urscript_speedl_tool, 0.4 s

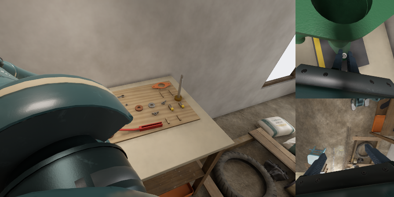R 489 188 -205, 0 100 0, -58 0 81, 110. L -528 525 505, -50 87 3, 7 0 100, 14. Base. Head 54 40. Camera 616, 0 64 76, 100 0 0

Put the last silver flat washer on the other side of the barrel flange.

speedl(in_tool([0.000, 0.000, 0.000, 0.00, 0.00, 0.00]), a=5) # right
rq_move(0) # right
speedl(in_tool([-0.010, 0.000, 0.017, 0.00, 0.00, 0.00]), a=5) # left
rq_move(227) # left
set_base([0.000, 0.000, 0.000])
set_head([0.00, 0.00])
